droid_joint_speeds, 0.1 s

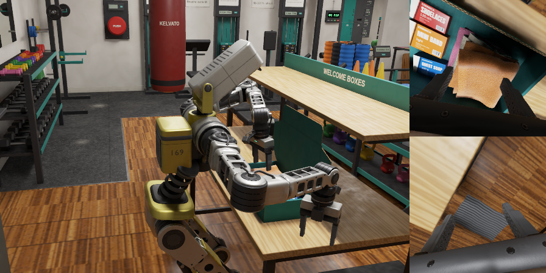R joints 83 97 -88 120 -91 86 -21, 305 -424 80, 0 0 -100, 70 -71 0, 80. L joints 103 19 -94 125 94 -86 118, 301 23 134, 12 1 -99, -22 98 -1, 80. Torso joints 314. Base. Camera -286 -1321 750, 23 91 -33, 97 -24 2

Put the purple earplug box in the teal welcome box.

[0.00, 0.00, 0.00, 0.00, 0.00, 0.00, 0.00, 0.27, 0.01, 0.83, -0.07, 0.30, 0.01, -0.13, -0.13, 0.27, 0.000, 0.000, 0.000, 0.00]
